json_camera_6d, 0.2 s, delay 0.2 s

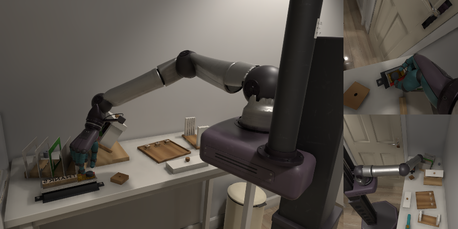R -296 188 908, -5 95 31, -37 27 -89, 19, tips 15 23 124, 15 70 125, 6 43 74, -10 40 66, -21 39 60. Base. Camera 533, 4 -96 -29
{"arm": {"position": [-0.296, 0.188, 0.908], "rotation": [0.927, 0.158, -0.341, -0.373, 0.266, -0.889], "gripper": 0.019, "thumb": [0.015, 0.023, 0.124], "index": [0.015, 0.070, 0.125], "middle": [0.006, 0.043, 0.074], "ring": [-0.010, 0.040, 0.066], "little": [-0.021, 0.039, 0.060]}, "base": [0.000, 0.000, 0.000]}

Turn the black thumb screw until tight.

{"arm": {"position": [-0.293, 0.202, 0.909], "rotation": [0.953, -0.050, 0.297, 0.299, 0.294, -0.908], "gripper": 0.019, "thumb": [0.015, 0.023, 0.124], "index": [0.015, 0.070, 0.125], "middle": [0.006, 0.043, 0.074], "ring": [-0.010, 0.040, 0.066], "little": [-0.021, 0.039, 0.060]}, "base": [0.000, 0.000, 0.000]}
